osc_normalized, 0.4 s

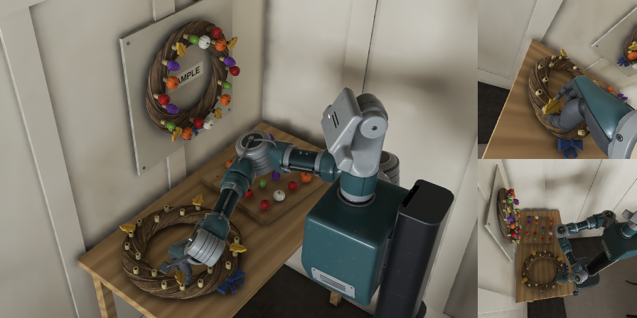R 447 131 99, 2 -1 -100, 93 -37 3, 22, tips 15 21 124, 15 71 125, 6 44 66, -10 41 59, -21 41 53. Base. Camera -247 903 1317, 43 -65 -62, -83 -56 0

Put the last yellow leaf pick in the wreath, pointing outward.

[-0.001, 0.003, -0.081, 0.000, 0.000, 0.000, 0.86, 0.000, 0.000, 0.000, 0.000, 0.000, 0.000, 0.000, 0.000, 0.000, 0.000, 0.000, 0.000, 0.000, 0.000, 0.000, 0.000, 0.000, 0.000]
